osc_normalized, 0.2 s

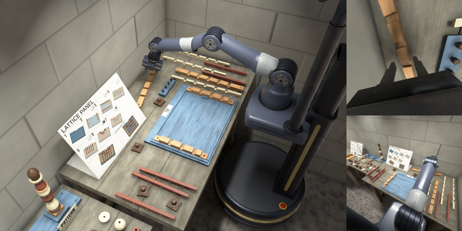R 776 28 53, 21 5 -98, -95 -23 -21, 48. Base. Camera 35 1237 1227, 30 -61 -73, -90 -43 -1

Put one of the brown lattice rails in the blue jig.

[0.023, 0.002, -0.029, 0.003, -0.012, -0.028, 0.12, 0.000, 0.000, 0.000]
